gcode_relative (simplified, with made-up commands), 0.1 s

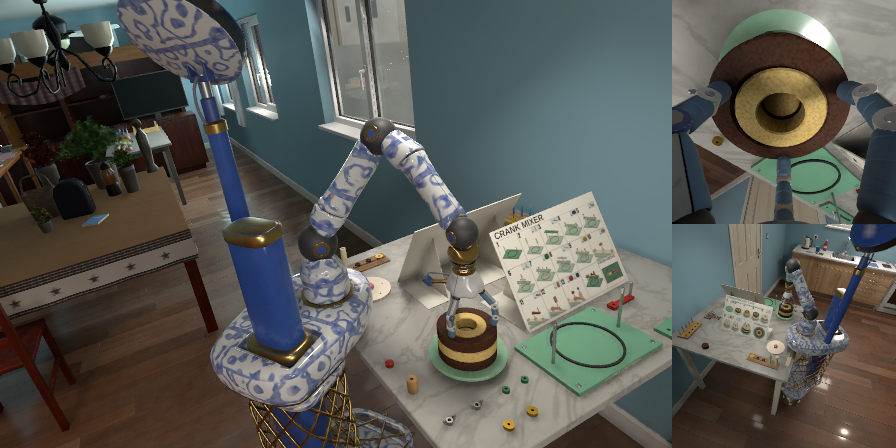R 112 -400 135, 1 -1 -100, 97 -24 1, 112, tips 0 -64 147, 56 32 147, -56 32 146. Base. Camera -786 -729 876, 72 56 -41, 55 -82 -16

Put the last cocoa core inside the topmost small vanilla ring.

G91 G1 X0.0 Y0.0 Z6.2 A0.0 B0.0 C0.0 S112.5
